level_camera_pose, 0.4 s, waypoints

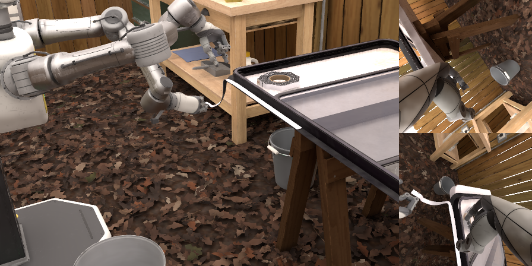R 46 556 1620, 36 87 -33, 53 10 84, 35, tips 13 15 134, 16 86 135, 7 47 80, -11 44 71. L -53 765 1734, 25 25 93, -93 -19 30, 39, tips 12 -13 133, 16 -89 136, 7 -47 80, -11 -43 71. Camera 1472, -2 46 89, 100 5 0
R511639655536587467553510584035t500500500i500500500m500500500r500500500 L487691683525525593407481530039t500500500i500500500m500500500r500500500

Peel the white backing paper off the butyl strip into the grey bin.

R499634672529582450541536584035m500499501r500499501 L484674681531518593409477535039
